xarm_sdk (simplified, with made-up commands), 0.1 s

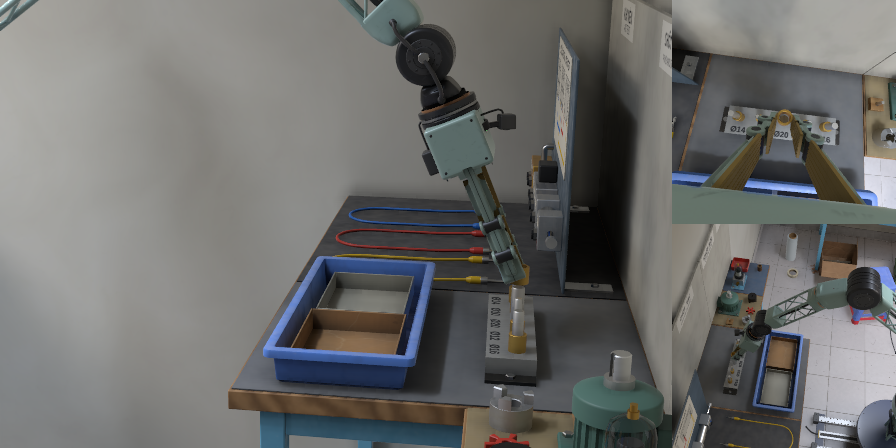R 1043 -38 129, 40 -2 -91, -4 -100 0, 28. Camera 974 -1686 609, -11 96 -25, 99 12 1
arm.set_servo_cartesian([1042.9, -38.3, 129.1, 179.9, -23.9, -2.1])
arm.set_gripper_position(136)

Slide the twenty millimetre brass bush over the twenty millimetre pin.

arm.set_servo_cartesian([1042.9, -38.3, 126.1, 179.9, -23.9, -2.1])
arm.set_gripper_position(2)
